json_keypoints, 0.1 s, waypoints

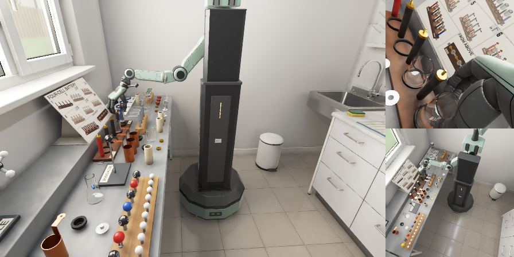R -102 685 123, 1 -1 -100, -65 76 -1, 50, tips 20 20 149, 31 89 150, 9 90 150, -13 52 67. Base. Camera -1435 254 627, 90 -5 -44, -5 -100 1
{"arm": {"points": [-103.0, 686.0, 243.4, -79.5, 658.9, 123.7, -125.2, 711.8, 123.1], "thumb": [19.9, 20.1, 148.7], "index": [31.4, 88.8, 149.8], "middle": [8.6, 89.5, 150.0], "ring": [-13.4, 52.2, 66.9]}, "base": [0.0, 0.0, 0.000]}

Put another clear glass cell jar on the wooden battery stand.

{"arm": {"points": [-103.3, 685.5, 228.4, -84.3, 664.2, 108.6, -120.6, 706.4, 108.2], "thumb": [21.7, 44.1, 144.6], "index": [30.0, 77.3, 147.7], "middle": [8.2, 77.0, 146.7], "ring": [-13.4, 52.3, 66.9]}, "base": [-0.3, 0.0, 0.000]}
